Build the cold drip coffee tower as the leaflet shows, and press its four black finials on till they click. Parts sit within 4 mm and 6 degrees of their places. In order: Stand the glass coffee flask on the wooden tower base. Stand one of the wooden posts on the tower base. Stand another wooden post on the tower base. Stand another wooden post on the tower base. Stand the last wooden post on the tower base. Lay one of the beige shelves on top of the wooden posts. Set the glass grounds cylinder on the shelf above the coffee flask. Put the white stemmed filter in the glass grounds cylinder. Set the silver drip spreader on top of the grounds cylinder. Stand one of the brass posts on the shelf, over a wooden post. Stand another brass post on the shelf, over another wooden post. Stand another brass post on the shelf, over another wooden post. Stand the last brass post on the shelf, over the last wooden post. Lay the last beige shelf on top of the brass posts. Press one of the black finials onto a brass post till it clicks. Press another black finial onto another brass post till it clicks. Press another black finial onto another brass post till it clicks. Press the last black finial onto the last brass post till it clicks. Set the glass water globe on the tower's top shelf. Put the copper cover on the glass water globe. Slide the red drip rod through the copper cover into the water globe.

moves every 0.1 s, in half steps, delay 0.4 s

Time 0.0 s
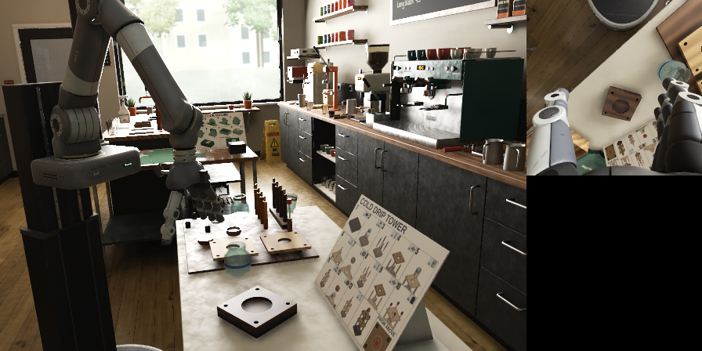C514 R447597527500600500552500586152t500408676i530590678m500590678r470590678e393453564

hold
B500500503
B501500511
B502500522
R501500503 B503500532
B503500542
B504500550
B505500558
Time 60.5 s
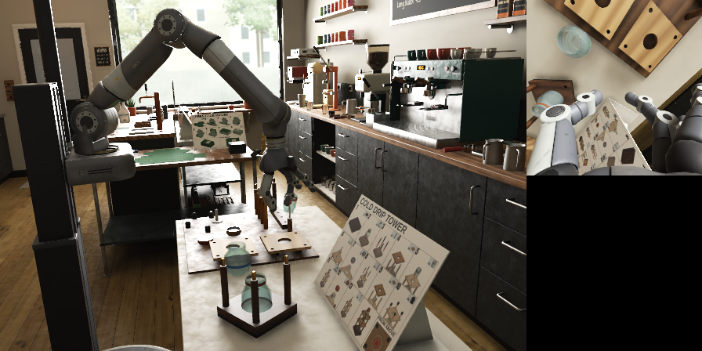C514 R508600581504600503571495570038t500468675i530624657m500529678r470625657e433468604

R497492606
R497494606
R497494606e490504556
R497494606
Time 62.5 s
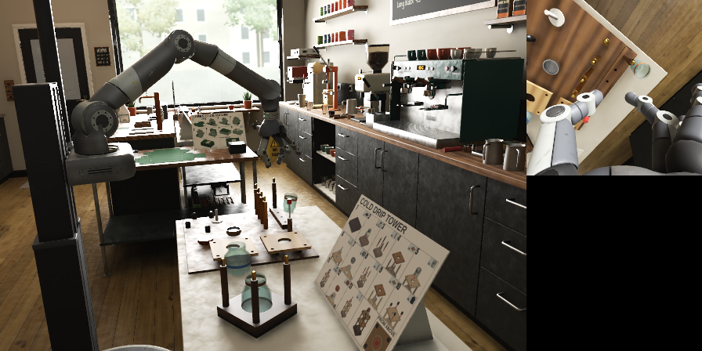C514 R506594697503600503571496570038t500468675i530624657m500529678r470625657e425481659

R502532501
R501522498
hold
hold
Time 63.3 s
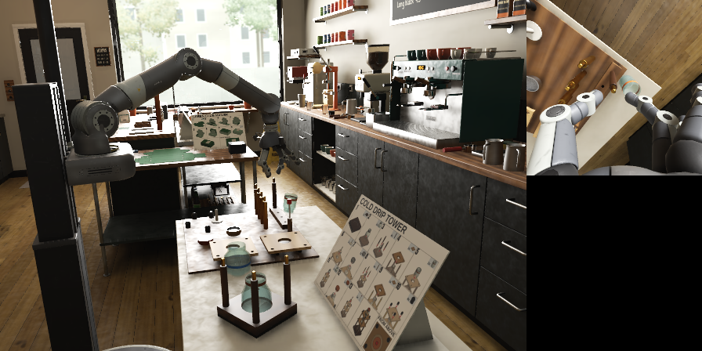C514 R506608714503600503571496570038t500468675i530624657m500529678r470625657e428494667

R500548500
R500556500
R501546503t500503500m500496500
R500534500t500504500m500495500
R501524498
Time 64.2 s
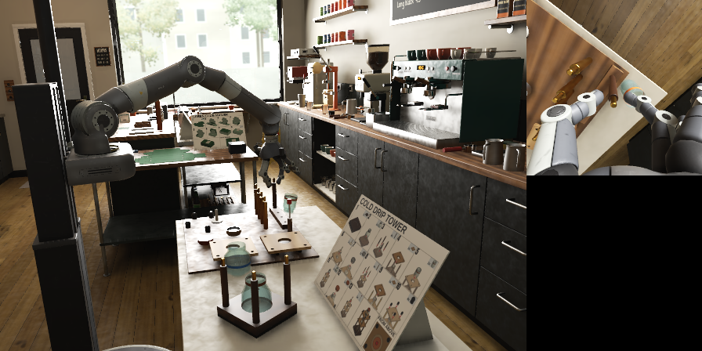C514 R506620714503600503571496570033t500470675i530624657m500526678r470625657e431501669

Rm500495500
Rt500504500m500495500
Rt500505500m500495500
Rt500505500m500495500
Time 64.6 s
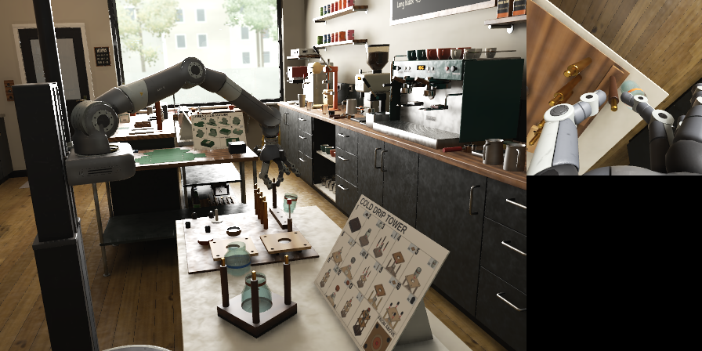C514 R506622714503600503571496570025t500474675i530624657m500522678r470625657e431502669

Rt500510496i500498502m500484493r500497503
Rt500520491i500495504m500469483r500494505
Rt500528485i500493506m500458473r500493506
Ri500492506r500492506
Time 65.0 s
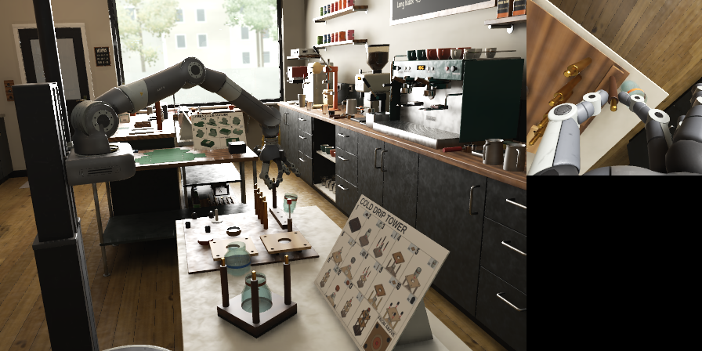C514 R506622714503600503571496570015t500478676i530624657m500516679r470625657e431502669

R500498500t500528486i500492506m500458474r500492506
R501486498i500492506r500492506
R501470498i500492505r500492505
R499446497i500492505r500492505
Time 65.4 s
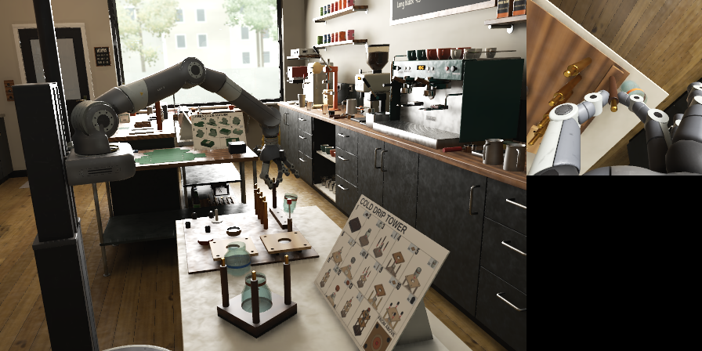C514 R506622714503600503571496570011t500480675i530619661m500514677r470619662e431502669

R497426495i500492505r500492505
R500406487i500492505r500492505
R498402474i500492504r500492504
R497408453i500492504
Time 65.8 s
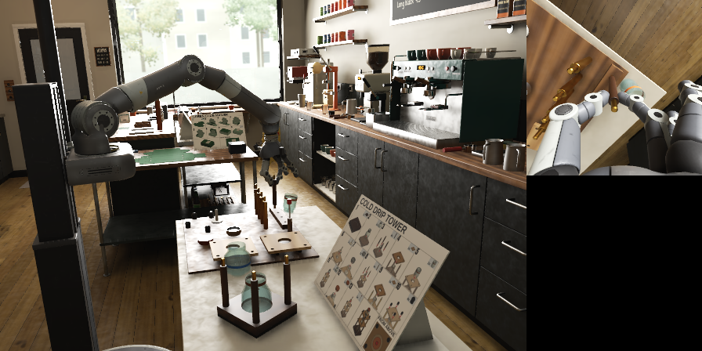C514 R506618714503600503571496570011t500481675i530609669m500514678r470608669e430500668

R494420433r500496502
R492440413r500497501e476436458
R492458401
R492476396
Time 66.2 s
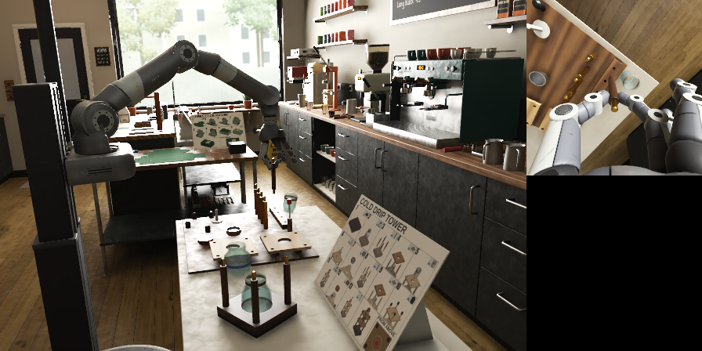C514 R506600711503600503571495570011t500481675i530600674m500514678r470600674e426488664

R492486394
R491492392
R491492392
R491492392
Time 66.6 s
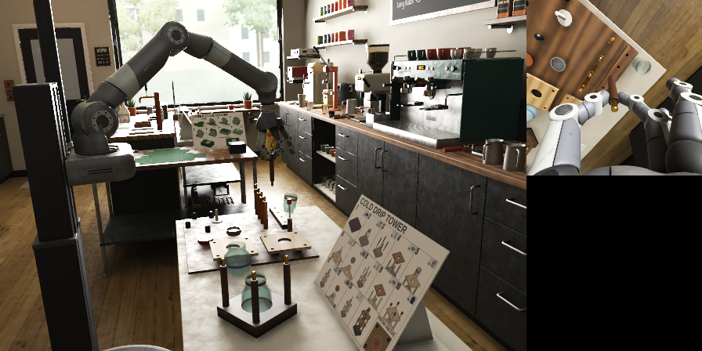C514 R504585690504600504571495570011t500481675i530595676m500514678r470595676e421473655

R491492392
R490494394
R490494394
R491492392
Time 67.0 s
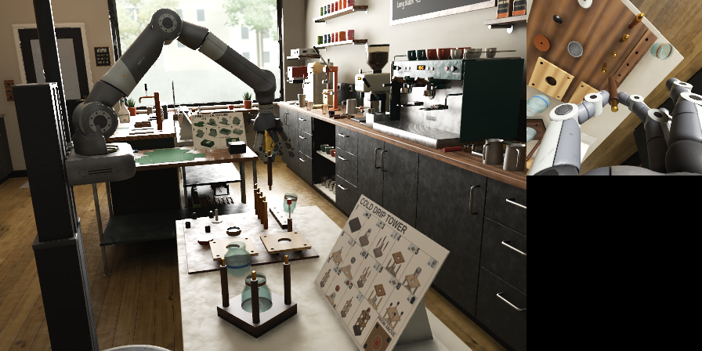C514 R502584669503600504571495570011t500481675i530595676m500514678r470595676e418463643

R493492393
R493492393500500500500
R491492392e495488465
R491492392
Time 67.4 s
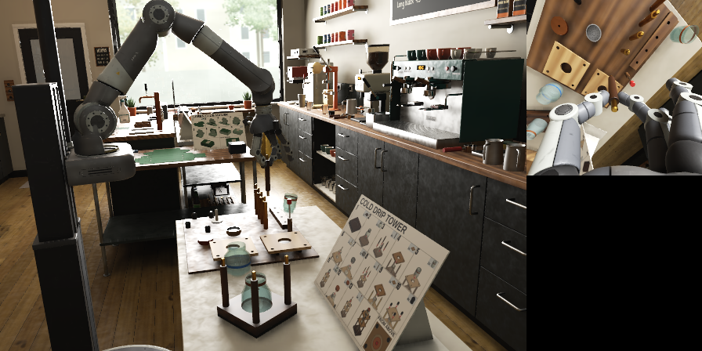C514 R499582642503600503571495570011t500481675i530595676m500514678r470595676e416457632

R490492394
R490494394
R491492392
R492492394
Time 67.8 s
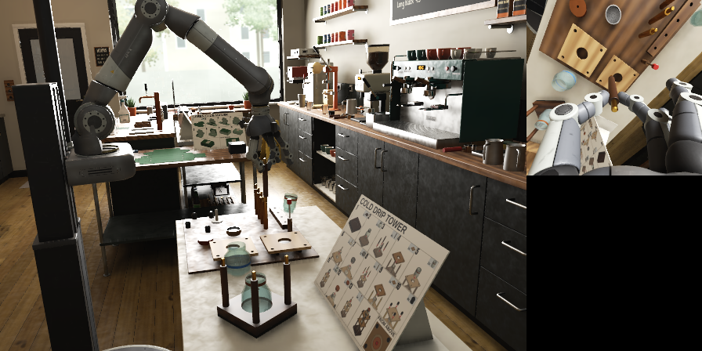C514 R497580618504600504571495570011t500481675i530595676m500514678r470595676e414454623

R492492394
R493494393
R491492392
R490492394
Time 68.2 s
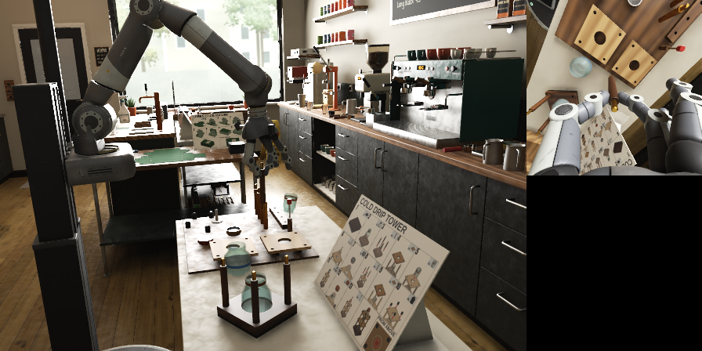C514 R494579594503600504571495570011t500481675i530595676m500514678r470595676e414452614

R491494392
R490504394
R492514394
R492536403
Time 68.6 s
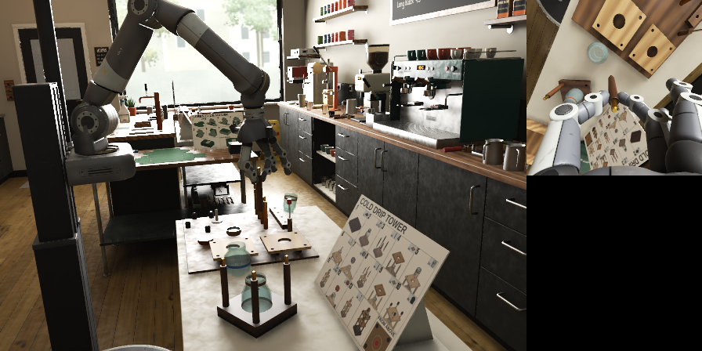C514 R492577570503600504571495570011t500481675i530595676m500514678r470595676e415453604

R493558418e536536459
R495580439t500527487m500457473e541542463
R498592460e541546465
R498594480e536544472
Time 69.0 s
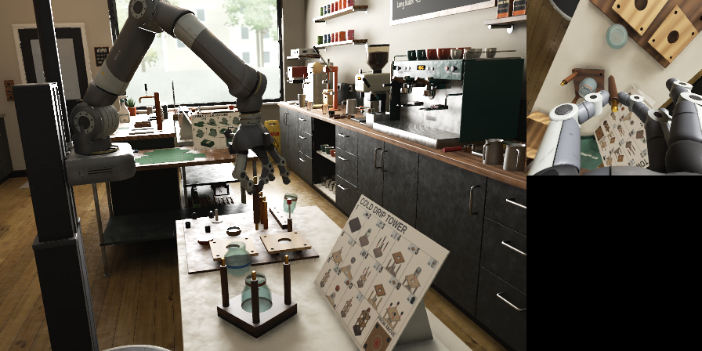C514 R490579547503600504571495570011t500481675i530595676m500514678r470595676e419457594

R498588493e532540479
R499572502e524532485
R501554503e518526489
R499536502e513518494
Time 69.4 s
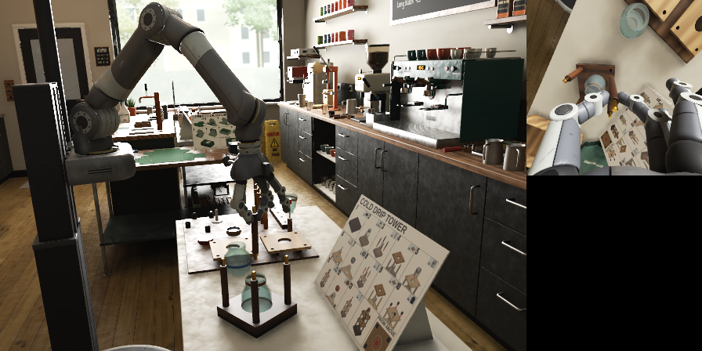C514 R489597535502600504571495570011t500481675i530595676m500514678r470595676e427466585

R499524502e508510496
Re503504499
R500502500
hold
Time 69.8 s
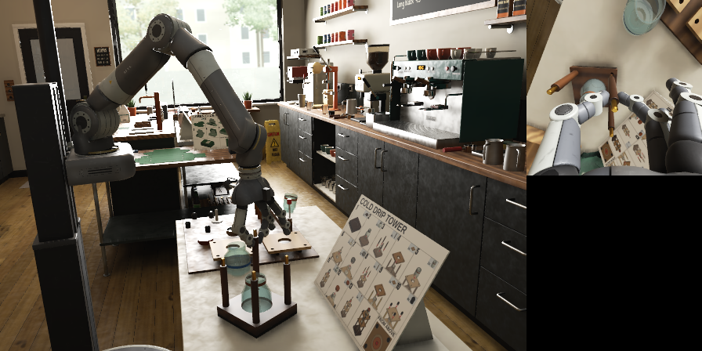C514 R489612534503600504571495570011t500481675i530595676m500514678r470595676e433474580

hold
hold
R499502502501500498500
R499506502
R499508502503500499500
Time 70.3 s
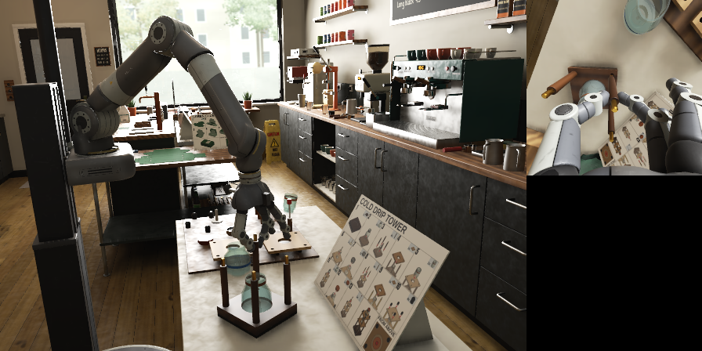C514 R489614534503600504571495570011t500481675i530595676m500514678r470595676e434476580

R499510502
R500512500
R500510500
R500508500
R500508500
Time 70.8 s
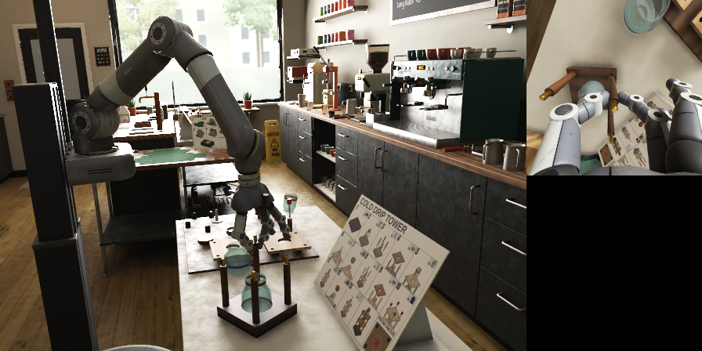C514 R489615535504600504571494570011t500481675i530595676m500514678r470595676e434476579

R500510500
R500510500
R500510500
R500508500
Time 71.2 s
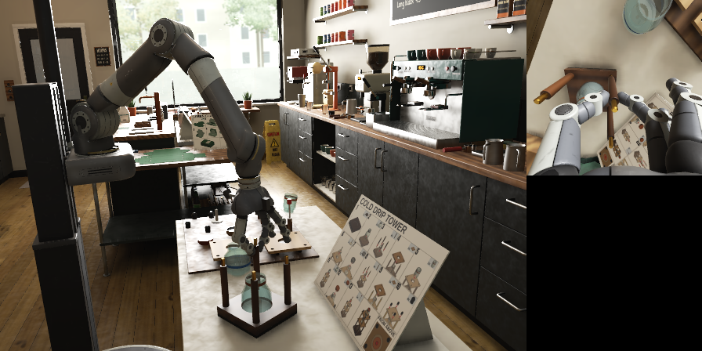C514 R489618535504600505571494570011t500481675i530595676m500514678r470595676e435478578

R499508502
R499510502
R500510500
R501508498
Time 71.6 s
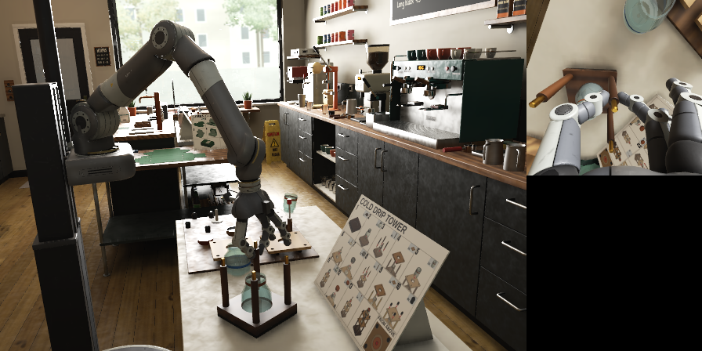C514 R489620535504600505571494570011t500481675i530595676m500514678r470595676e436479577

R500506500
hold
hold
R500500500
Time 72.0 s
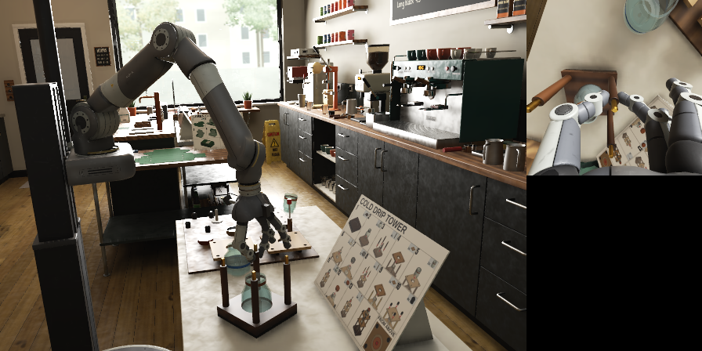C514 R489622535504600505571494570010t500481675i530595676m500514677r470595676e437480577

hold
hold
hold
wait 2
Rt500515494m500474487
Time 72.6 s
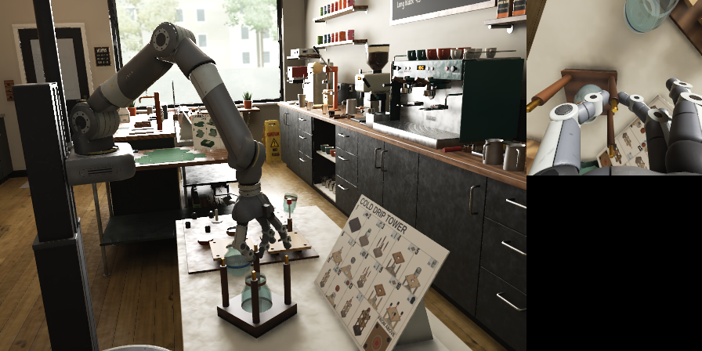C514 R489622535504600505571494570011t500481675i530595676m500514677r470595676e436480577

R500500500t500501499m500497499
Rt500499500m500501500
R500500500t500498500m500502500
Rt500497500m500503500
Rt500493500i500507497m500508500r500507497
Rt500489500i500517491m500512500r500516491
Rt500493501i500522486m500509500r500517491
Ri500519487r500516490
Ri500513490r500514490
R500498500i500507494r500511491
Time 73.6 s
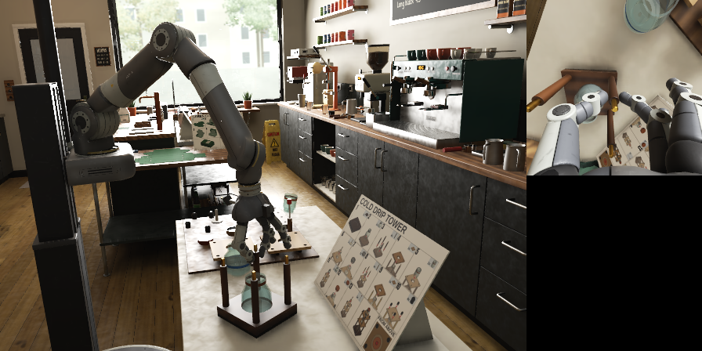C514 R489622535504600505571494570018t500477675i530595676m500518678r470595676e436480577

R500480500i500504497
R499458502
R500436506
R502420513500496500500r500501499
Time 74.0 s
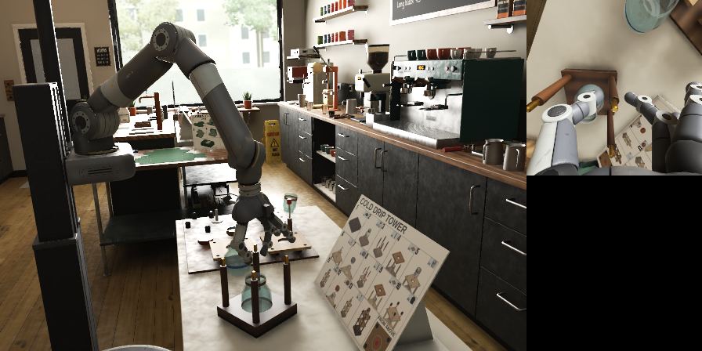C514 R489622535504600505571494570036t500469676i530620661m500528678r470617663e436480577

R508426532500490500500
R514446553499482502500t500498500i500500499m500502500
R520472574499474502500t500490500m500511500
R524492588499468502500t500482500i500501499m500519500
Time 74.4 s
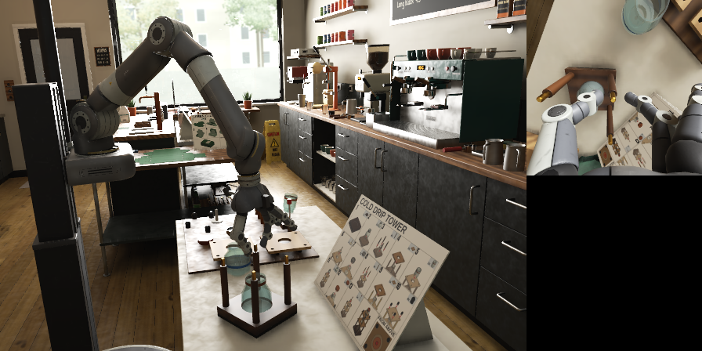C514 R489616535505600505571493570037t500469676i530624657m500528678r470624658e433475579

R523510592499466504500t500476500m500524500
R525520592499466502500t500473500m500526500
R525528592497466501500t500471500m500527500
R523528592497466501500t500474499m500527499e521514540
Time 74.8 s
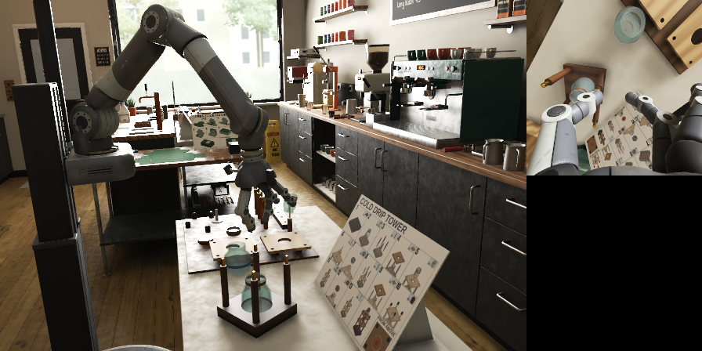C514 R492601546504600505561494579042t500466676i530623658m500532678r470625657e429467586

R523528592498466499500t500470498m500526499e521514540
R525528592498466499500t500481500m500519499e520516536
R523528592500466500500e520520536
R523528590500466500500t500496500e520522536
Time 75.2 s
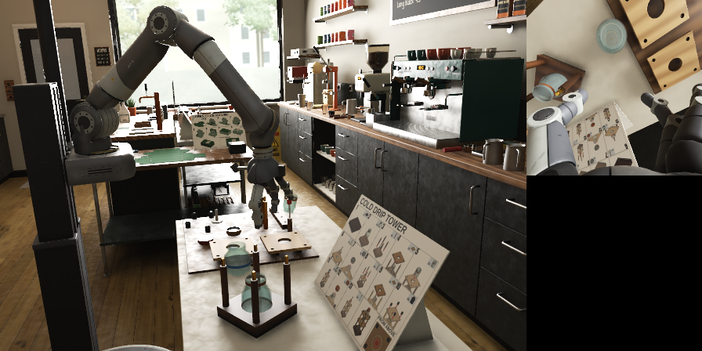C514 R497605566501600504538496592103t500437677i530625657m500563679r470625657e431468594

R525530590498466499500t500497499
R524534588498466499500
R522540587498470499500
R521548585499476497500
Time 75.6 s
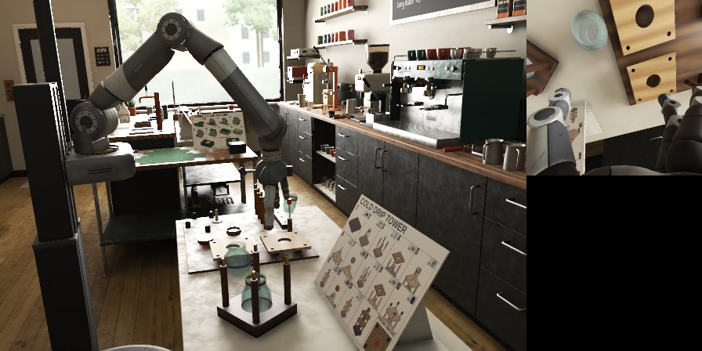C514 R503612587500600503512497599152t500411677i530625657m500591678r470625657e436472603

R518554569501484498500
R514558549
R507556525
R501548511
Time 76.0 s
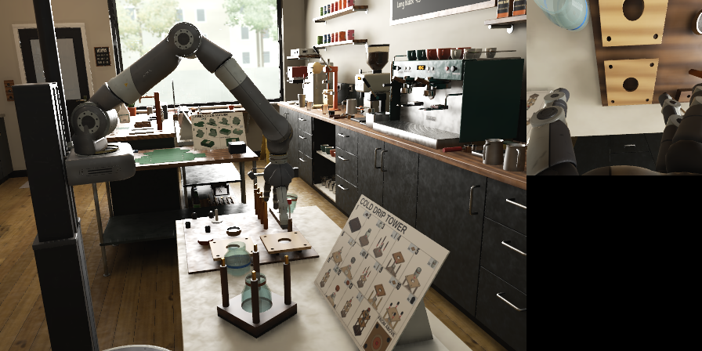C514 R508619606499600501487499599152t500408676i530625657m500591678r470625657e441478611

R499534502
R500524500
R500512500
hold
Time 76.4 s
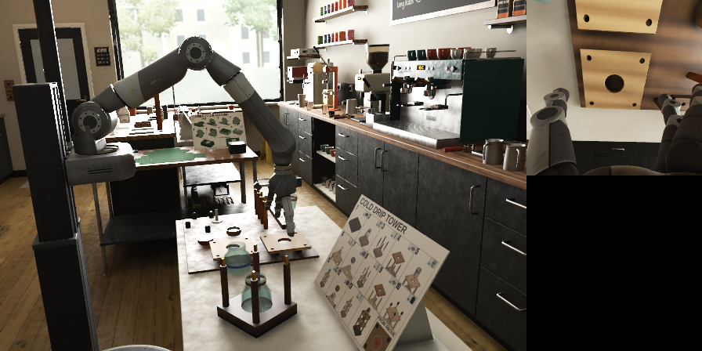C514 R512632618499600501480499598152t500408676i530625657m500591678r470625657e447488616

R498500499
hold
hold
hold
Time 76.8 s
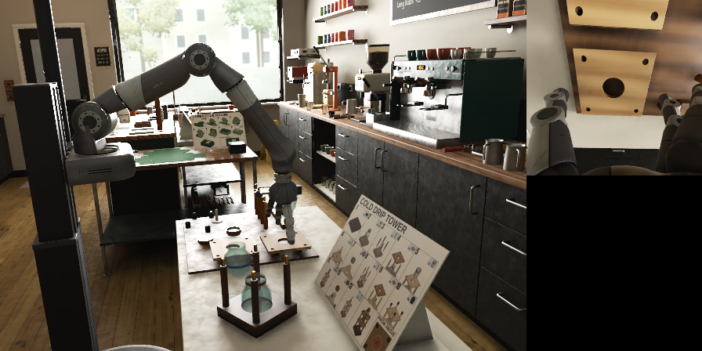C514 R512638618500600501480499598152t500408676i530625657m500591678r470625657e449492616

Ri500499501r500499501
Ri500493506r500493506
Ri500481514r500481514
Ri500472518r500472518
Ri500474515r500474515
Ri500483508
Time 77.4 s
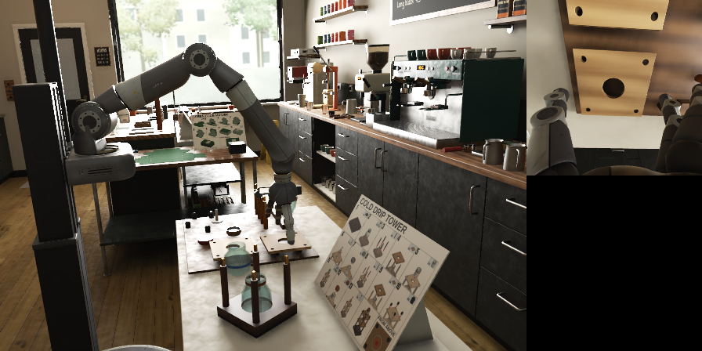C514 R512638618500600501480499598152t500408676i530625657m500591678r470624657e449492616

hold
Rr500497501
hold
R500506500
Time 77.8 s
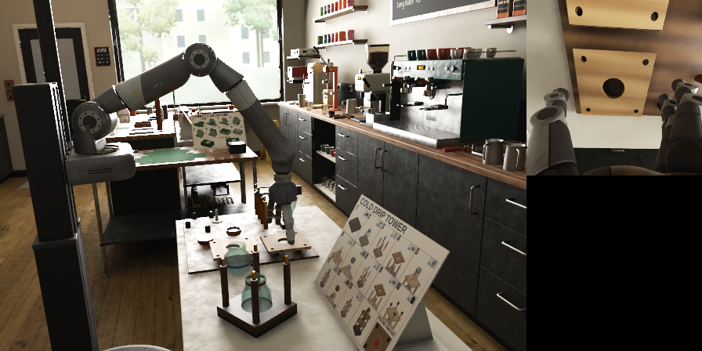C514 R512638618500600501480499598152t500408676i530598675m500591678r470598675e449492616

R500522500
R500534500
R500536500
R502532501
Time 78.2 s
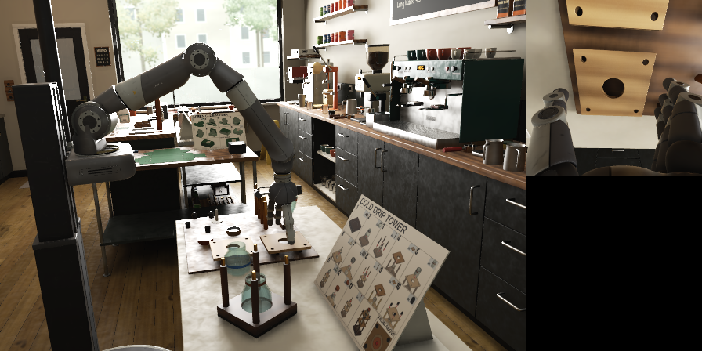C514 R512638618500600501480499598152t500408676i530590678m500591678r470590678e449492616

R500524500
R501514498
hold
R500500500
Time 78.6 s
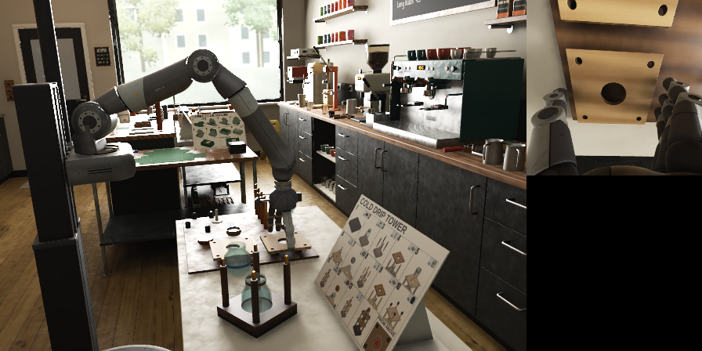C514 R512644618500600501480499598152t500408676i530590678m500591678r470590678e451496616

Rt500503500i500497500m500497500r500498500
Rt500505500i500494500m500494500r500495500
Rt500505500
Rt500504500i500495500m500495500r500496500
Rt500498500i500495500m500495500r500496500
